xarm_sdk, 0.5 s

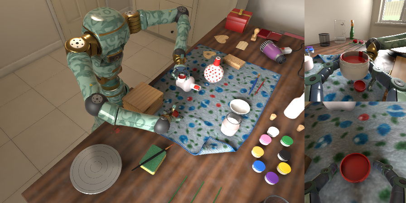R 488 -35 761, -16 82 -54, 99 14 -7, 46, tips 0 -29 97, 0 28 97. L 453 55 895, 59 -81 0, -81 -59 -1, 28, tips 0 19 96, 0 -20 96. Camera 751 -527 1463, -41 52 -75, 79 62 0
right.set_servo_cartesian([488.5, -35.2, 761.5, -172.2, -56.6, 91.7])
right.set_gripper_position(471)
right.move_thumb(0.0, -29.0, 96.5)
right.move_index(0.0, 28.0, 96.7)
left.set_servo_cartesian([453.0, 54.7, 895.0, -81.8, -89.7, -152.4])
left.set_gripper_position(291)
left.move_thumb(0.0, 18.9, 95.6)
left.move_index(0.0, -20.4, 96.3)

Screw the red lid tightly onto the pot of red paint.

right.set_servo_cartesian([489.3, -36.3, 760.0, -177.0, -56.8, 95.6])
right.set_gripper_position(501)
right.move_index(0.0, 30.6, 96.8)
left.set_servo_cartesian([453.1, 54.8, 895.0, -75.5, -89.7, -158.7])
left.set_gripper_position(138)
left.move_thumb(0.0, -10.4, 79.9)
left.move_index(0.0, 19.9, 68.7)
